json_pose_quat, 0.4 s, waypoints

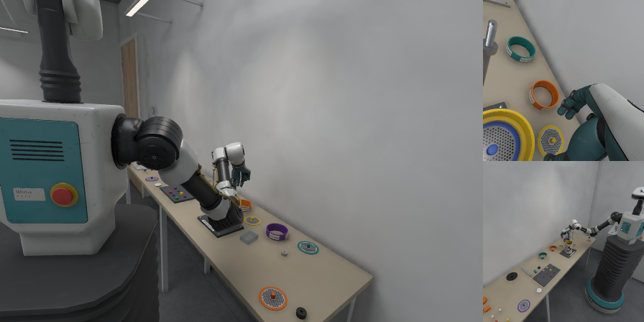R 519 -443 194, 0 -1 -100, 90 -43 0, 57, tips 15 6 124, 23 77 125, 6 79 125, -10 41 66, -21 39 60. Base. Camera -533 -301 609, 96 -14 -26, -12 -99 7
{"arm": {"position": [0.519, -0.443, 0.194], "rotation": [0.002, 0.846, 0.533, -0.003], "gripper": 0.057, "thumb": [0.015, 0.006, 0.124], "index": [0.023, 0.077, 0.125], "middle": [0.006, 0.079, 0.125], "ring": [-0.010, 0.041, 0.066], "little": [-0.021, 0.039, 0.060]}, "base": [0.000, 0.000, 0.000]}

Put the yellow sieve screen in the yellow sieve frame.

{"arm": {"position": [0.522, -0.500, 0.179], "rotation": [0.002, 0.755, 0.655, -0.001], "gripper": 0.030, "thumb": [0.015, 0.024, 0.124], "index": [0.023, 0.069, 0.125], "middle": [0.006, 0.068, 0.125]}}
